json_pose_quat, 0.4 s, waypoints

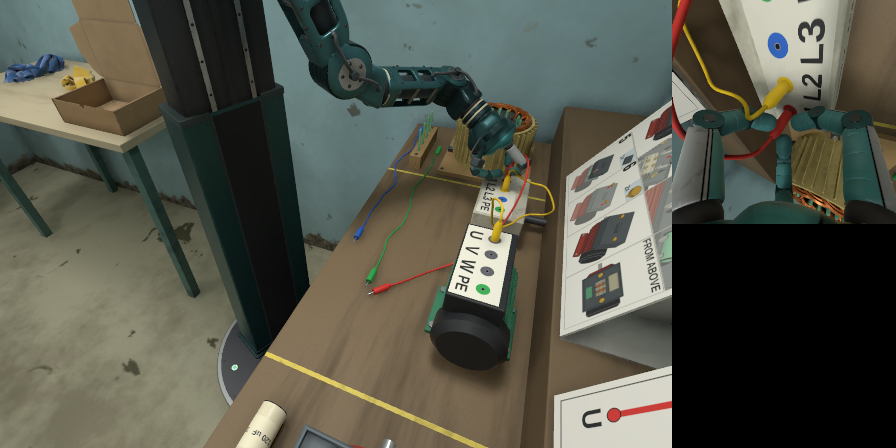R 313 441 863, 35 40 -85, -93 28 -25, 20, tips 0 -19 136, 15 9 136, -16 9 136. Base. Camera 627 -317 1355, -59 47 -65, 65 76 -5
{"arm": {"position": [0.313, 0.441, 0.863], "rotation": [0.271, -0.597, 0.753, 0.050], "gripper": 0.020, "thumb": [0.000, -0.019, 0.136], "index": [0.015, 0.009, 0.136], "middle": [-0.016, 0.009, 0.136]}, "base": [0.000, 0.000, 0.000]}

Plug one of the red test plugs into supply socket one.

{"arm": {"position": [0.315, 0.442, 0.862], "rotation": [0.111, -0.670, 0.733, 0.019], "gripper": 0.021, "thumb": [0.000, -0.019, 0.137], "middle": [-0.016, 0.009, 0.137]}}
